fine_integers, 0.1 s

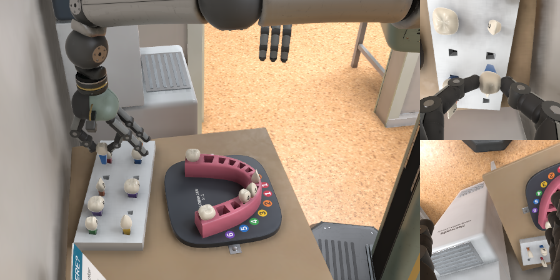R 336 -1 271, 0 0 -100, 0 100 0, 126, tips 0 -75 145, 23 74 147, 0 74 147, -23 74 147. L 682 243 117, 1 0 -100, 99 14 1, 19, tips 0 19 144, 23 -91 138, 0 -17 145, -23 -92 138. Camera 364 1017 790, 9 -77 -63, -99 -12 2
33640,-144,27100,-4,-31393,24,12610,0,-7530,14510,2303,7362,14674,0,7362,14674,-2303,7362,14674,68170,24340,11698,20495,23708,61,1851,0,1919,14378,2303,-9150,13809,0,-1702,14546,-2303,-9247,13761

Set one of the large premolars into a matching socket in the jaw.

33622,-148,27102,-7,-31390,30,12610,0,-7528,14510,2303,7361,14675,0,7361,14675,-2303,7361,14675,65909,23848,14242,19069,24885,54,369,0,-320,13408,2303,-8517,14161,0,1599,12846,-2303,-8833,13991
